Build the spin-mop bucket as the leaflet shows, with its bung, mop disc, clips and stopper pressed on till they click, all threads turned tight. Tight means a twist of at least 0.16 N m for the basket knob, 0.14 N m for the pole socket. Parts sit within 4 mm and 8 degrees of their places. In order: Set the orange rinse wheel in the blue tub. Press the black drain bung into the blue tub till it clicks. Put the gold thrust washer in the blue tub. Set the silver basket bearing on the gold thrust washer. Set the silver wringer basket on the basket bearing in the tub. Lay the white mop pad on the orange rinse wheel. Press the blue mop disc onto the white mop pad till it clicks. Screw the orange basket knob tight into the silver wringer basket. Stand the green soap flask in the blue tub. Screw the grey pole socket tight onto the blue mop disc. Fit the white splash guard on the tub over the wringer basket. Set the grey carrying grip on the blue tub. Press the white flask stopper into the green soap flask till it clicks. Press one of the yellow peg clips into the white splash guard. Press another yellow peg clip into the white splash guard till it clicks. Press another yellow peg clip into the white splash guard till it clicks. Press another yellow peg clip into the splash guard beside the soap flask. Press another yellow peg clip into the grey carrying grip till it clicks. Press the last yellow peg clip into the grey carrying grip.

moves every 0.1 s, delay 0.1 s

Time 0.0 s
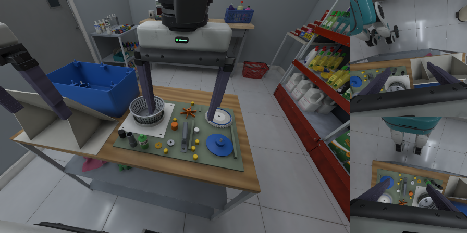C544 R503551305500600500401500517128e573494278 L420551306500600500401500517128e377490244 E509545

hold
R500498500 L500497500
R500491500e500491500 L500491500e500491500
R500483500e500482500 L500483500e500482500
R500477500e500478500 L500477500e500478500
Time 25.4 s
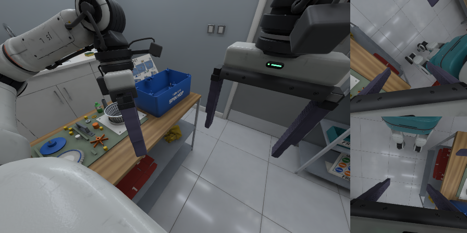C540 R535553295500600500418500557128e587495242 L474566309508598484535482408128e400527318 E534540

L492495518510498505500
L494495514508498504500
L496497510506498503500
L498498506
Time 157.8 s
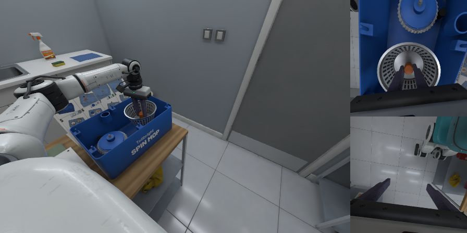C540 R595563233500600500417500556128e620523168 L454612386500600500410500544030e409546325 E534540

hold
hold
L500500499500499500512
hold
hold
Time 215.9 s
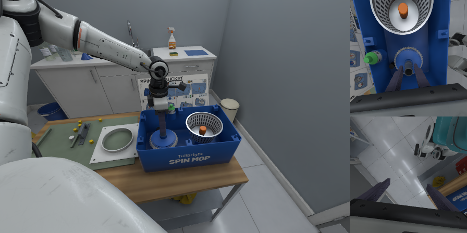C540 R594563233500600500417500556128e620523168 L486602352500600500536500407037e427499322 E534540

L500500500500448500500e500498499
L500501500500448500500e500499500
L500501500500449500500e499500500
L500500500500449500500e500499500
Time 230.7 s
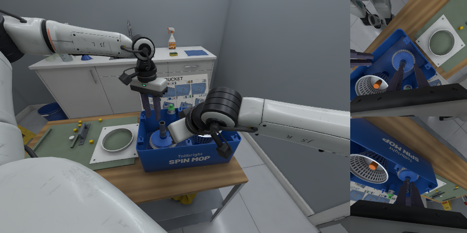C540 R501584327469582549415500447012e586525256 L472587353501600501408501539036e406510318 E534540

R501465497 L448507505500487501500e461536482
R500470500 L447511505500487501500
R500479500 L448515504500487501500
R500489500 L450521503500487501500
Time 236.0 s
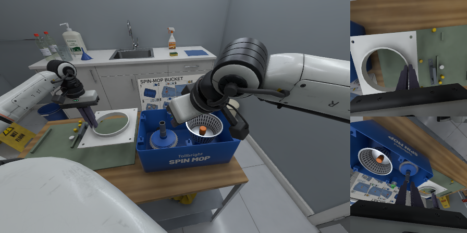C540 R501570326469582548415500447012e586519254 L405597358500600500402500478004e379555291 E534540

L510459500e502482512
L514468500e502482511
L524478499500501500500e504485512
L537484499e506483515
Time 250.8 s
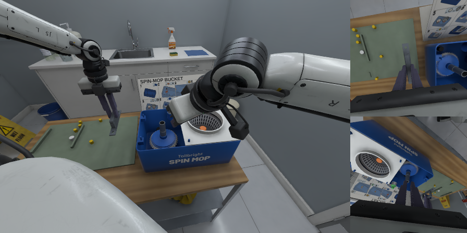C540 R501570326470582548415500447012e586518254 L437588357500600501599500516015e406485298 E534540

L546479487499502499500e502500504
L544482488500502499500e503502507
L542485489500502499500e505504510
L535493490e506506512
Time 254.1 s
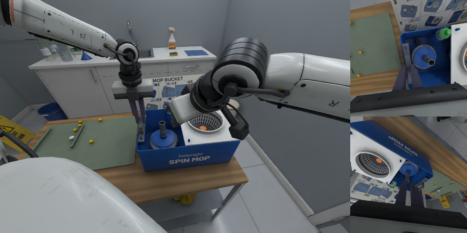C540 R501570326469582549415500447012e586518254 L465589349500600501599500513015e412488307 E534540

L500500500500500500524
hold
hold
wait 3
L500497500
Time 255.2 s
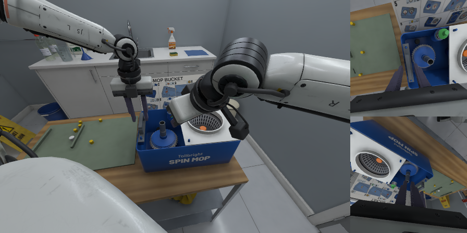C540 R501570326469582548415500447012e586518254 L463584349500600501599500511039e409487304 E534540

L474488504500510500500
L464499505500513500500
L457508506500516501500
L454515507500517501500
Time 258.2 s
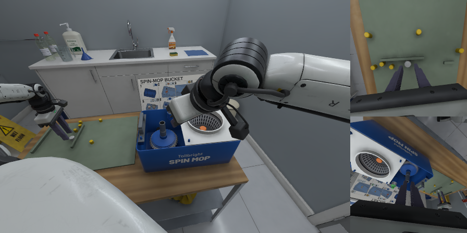C540 R501570326469582549415500447012e586518254 L356630364500600500526500403039e383532300 E534540

L500507502
L500513501
L499516501
L499514500
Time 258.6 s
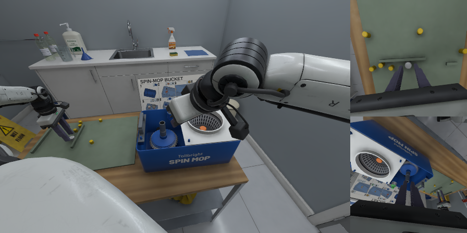C540 R501570326469582549415500447012e586518254 L356634365500600500526500403039e384535302 E534540

L500509500
L500504500
hold
hold
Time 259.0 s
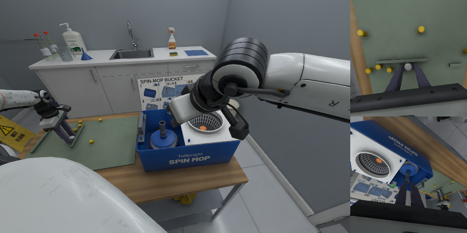C540 R501570326469582549415500447012e586518254 L356637364500600500526500403039e384537303 E534540

hold
L500500500500500500474
hold
hold
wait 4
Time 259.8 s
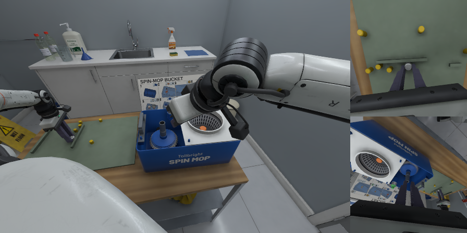C540 R501570326469582549415500447012e586518254 L356637364500600500526500403024e384537303 E534540

hold
L501497501
L501491501
L504483500
L509475500
L518471501
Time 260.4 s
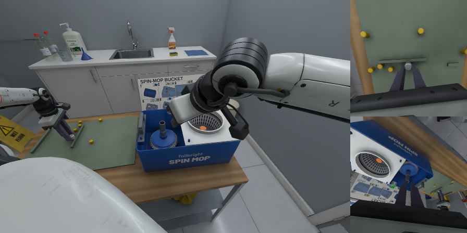C540 R501570326470582548415500447012e586518254 L358630365500600501526501403024e383532301 E534540

L529473503
L538477504499499500500
L544478504
L547478504500499499500
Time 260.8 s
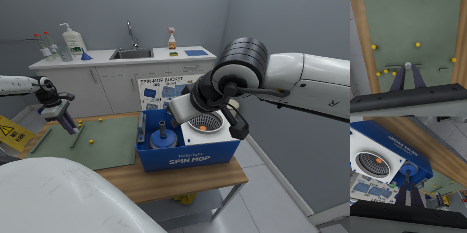C540 R501570326470582548415500447012e586518254 L374619366499600500526500404024e382524297 E534540

L548478504
L549479504500499499500
L549479505e501505504
L549479505e501511506
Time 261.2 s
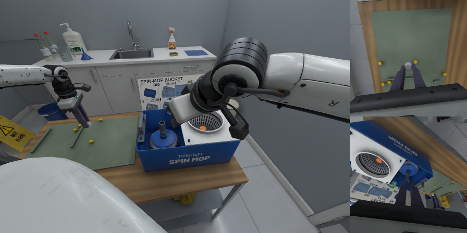C540 R501570326470582549415500447012e586518254 L395609368500600500528500404024e382522297 E534540

L548479505500499499500
L548479505
L549479504500499500500
L548479504500499500500
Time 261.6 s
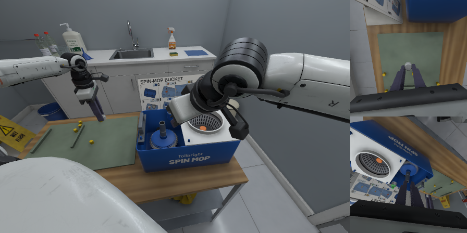C540 R501570326470582549415500447012e586518254 L414601370500600500529500404024e384531302 E534540

L548479505
L548479505499499499500
L548479505499499500500e536533532
L549479505500499500500e536514530
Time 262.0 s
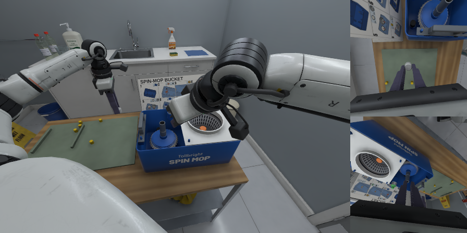C540 R501570326470582549415500447012e586518254 L436591372501600500530499405024e396548315 E534540

L549478504e534498527
L548480504500499500500e531488523
L547482505e531483521
L548488505e532484519
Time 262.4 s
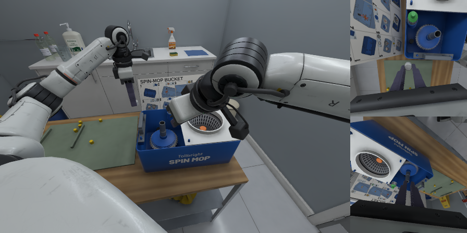C540 R501570326470582549415500447012e586518254 L457582374500600500532500405024e411545327 E534540

L549495504e530486515
Re500500500 L549499504501499499500e530483513
Re500500500 L548500505e531481511
L543500505500499499500e530483508
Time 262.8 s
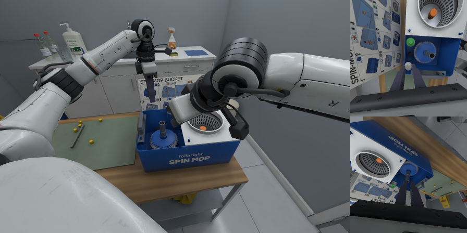C540 R501570326470582549415500447012e586518254 L479579376500600500533500406024e426537333 E534540

L535500504e526488506
L525500502
L515500501
L508500501
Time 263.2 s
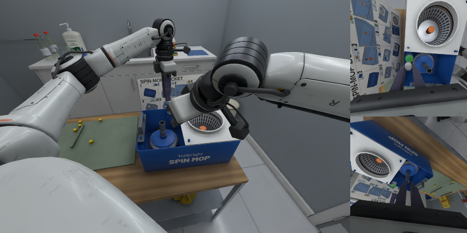C540 R501570326470582549415500447012e586518254 L493579377500600500533499406024e435534335 E534540

hold
hold
hold
hold
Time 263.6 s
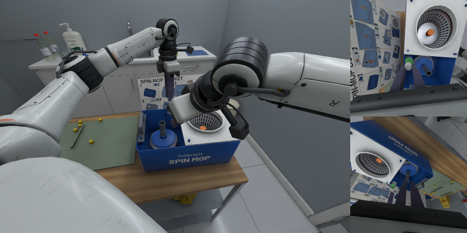C540 R501570326469582549415500447012e586518254 L494579377501600500533500406024e436533335 E534540

hold
L500505499
L500510498
L500515499
L500517500501500501500
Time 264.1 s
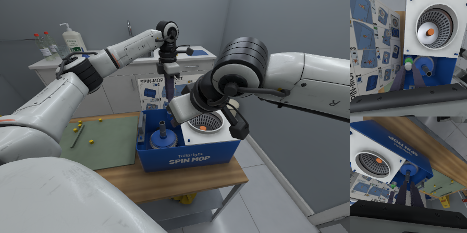C540 R501570326469582549415500447012e586518254 L494582377500600500533500406024e435535335 E534540

L500517500
L500515499500500500500
L500513500
L500513500
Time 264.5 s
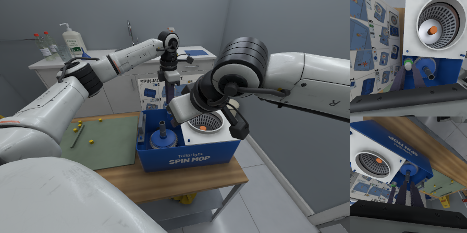C540 R501570326469582549415500447012e586518254 L494589377500600501533501406024e434538335 E534540

L500516500
L500520500
hold
hold
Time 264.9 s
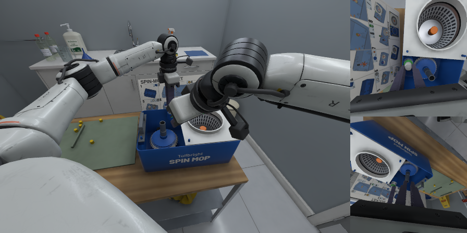C540 R501570326470582549415500447012e586518255 L494589378501600502534501406024e433539335 E534540

L500514500
L500510500
L500505500
L500501500
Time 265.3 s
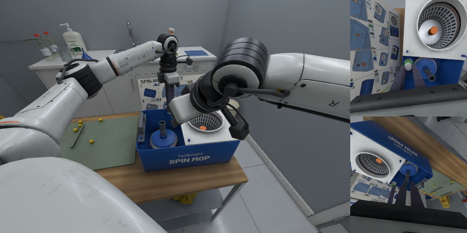C540 R501570326469582549415500447012e586518255 L494589377501600501533501406024e434538335 E534540

L500500500
hold
hold
L499500500500500500511
hold
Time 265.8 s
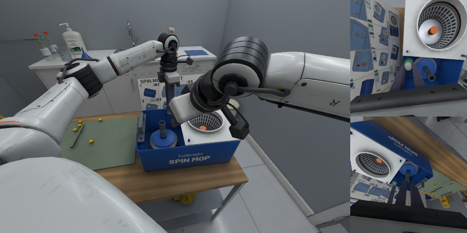C540 R501569326469582549415500447012e586518254 L494589377500600501533501406024e434538335 E534540

L500500500
hold
hold
hold
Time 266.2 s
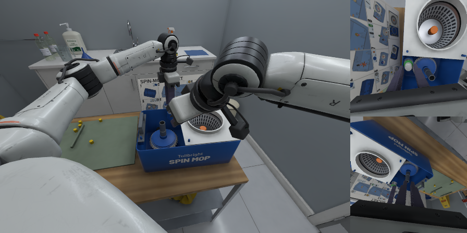C540 R501569326469582549415500447012e586518254 L494589377500600501533501406035e434538335 E534540

L500497500
L500492500
L498484499
L495477498
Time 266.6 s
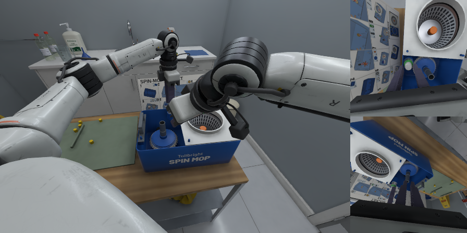C540 R501570326469582548415500447012e586518254 L494585377500600501533501406035e434536335 E534540

L489478494
L481487490500501500500e481491496
L471496486500502500500e467493491
L461500481499503500500
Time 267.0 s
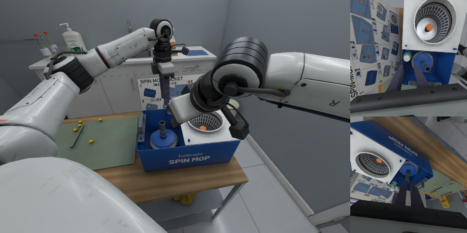C540 R501570326469582548415500447012e586518254 L483579371500600501531501405035e425533332 E534540

L455500477499503500500
L453501476499503500500
L453502476499503500500
L453504476499503501500
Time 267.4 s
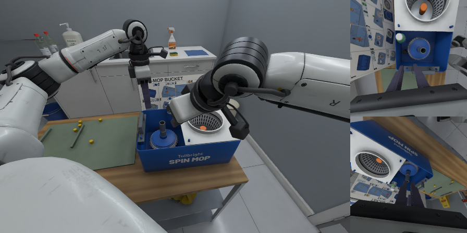C540 R501570326469582548415500447012e586518254 L465579362501600501527501404035e405535323 E534540

L453509477499503501500
L454515477499503500500
L456520478499503500500
L457523479
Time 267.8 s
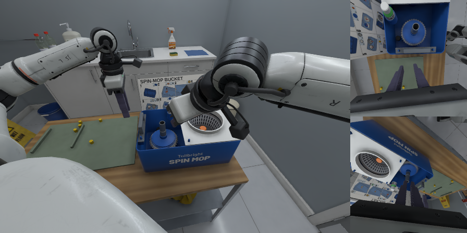C540 R501570326469582548415500447012e586518254 L445586352500600500523500403035e387536307 E534540

L458525479500502500500
L458525479500503500500
L458525479500503501500
L458525479500503501500
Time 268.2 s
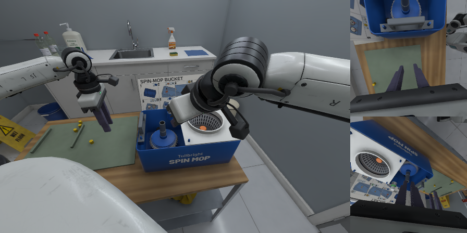C540 R501570326469582548415500447012e586518254 L426597343500600501519501402035e375534287 E534540

L458525479499503500500e487497458
L458525479499502500500e490499459
L459525480500502500500e493497461
L459525479500503500500e496497464
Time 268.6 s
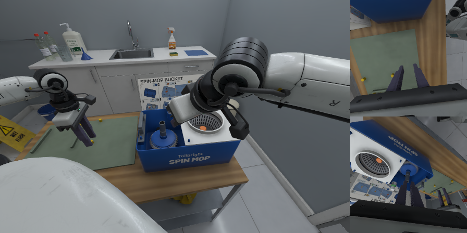C540 R501570326469582548415500447012e586518254 L407608333500600500515500401035e371533268 E534540

L458525479500503500500e498497466
L458525479500502500500e500497470
L458524480500502501500e501498474
L461523481500502501500e501502477
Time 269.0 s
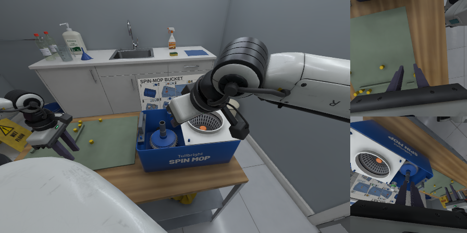C540 R501569326469582548415500447012e586518254 L388619324500600500511500401035e370531254 E534540

L467521483500502500500
L474519487500502500500
L482515491
L491511496
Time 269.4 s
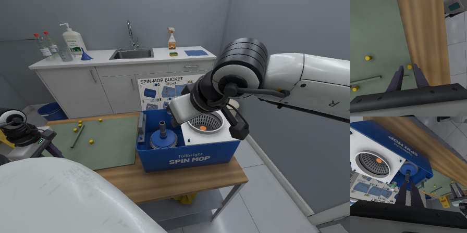C540 R501570326469582549415500447012e586518254 L377628318501600500509500400035e371533248 E534540

L496507498
hold
hold
hold
hold
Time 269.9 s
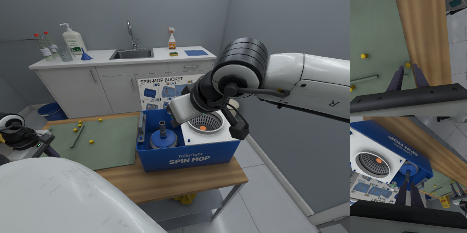C540 R501570326469582549415500447012e586518254 L376630318500600500509500400035e371533248 E534540

hold
L501503501
L501507502
L501512502
L500515501e499508503
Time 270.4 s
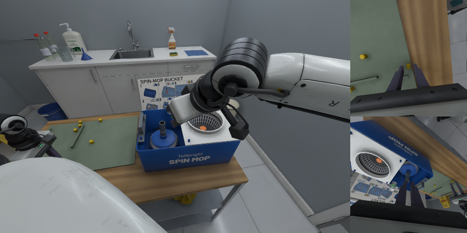C540 R501570326469582549415500447012e586518254 L376633318500600500509500400035e370534250 E534540

L500513500
L500509500
L500505500
hold
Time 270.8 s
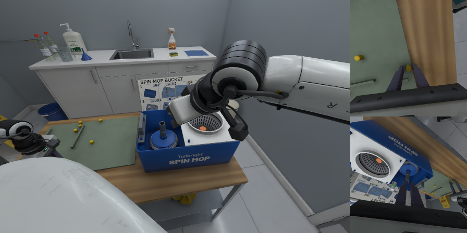C540 R501570326469582549415500447012e586519254 L376638318500600500509500400035e370537251 E534540

hold
L500499500500501500473
hold
L500500500
hold
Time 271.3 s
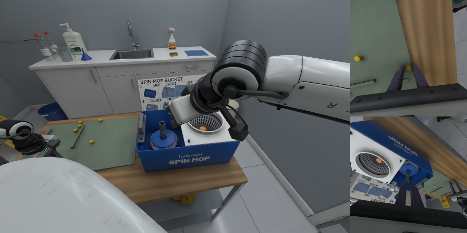C540 R501570326469582549415500447012e586519254 L376638318500600500508500400017e370537251 E534540

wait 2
L500500500
L501495500
L503489500
L512482501
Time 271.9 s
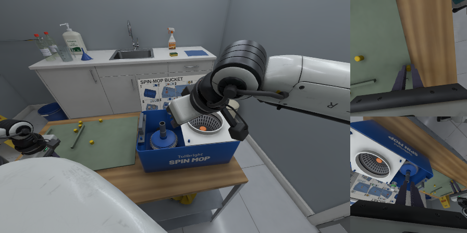C540 R501570326470582549415500447012e586519254 L376636318500600500508500400017e370536251 E534540

L522476502
L533472503e500494498
L541471503e500496503
L543472504e499497507
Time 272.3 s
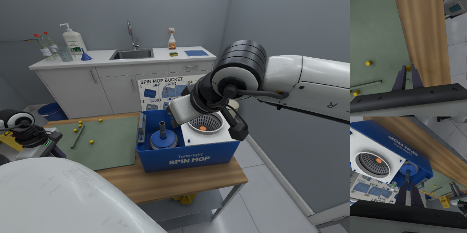C540 R501570326470582548415500447012e586519254 L388625319500600500508500400017e370533251 E534540

L544472504e499499513
L544472504e499500517
L544472503e500501523
L544472504e500502527
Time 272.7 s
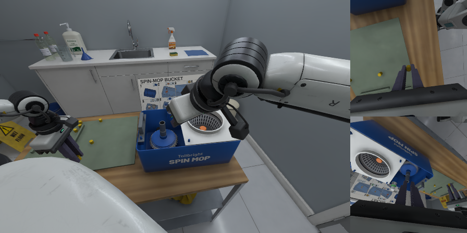C540 R501570326470582549415500447012e586518254 L410610321500600500508500400017e370532258 E534540

L544473504e501502531
L544473504e503504536
L544472504e506507542
L544472504
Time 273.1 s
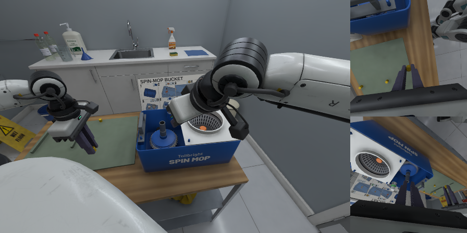C540 R501570326470582549415500447012e586518254 L429597323500600500508500400017e372534274 E534540

L544472504
L545473504
L545473504
L546477504
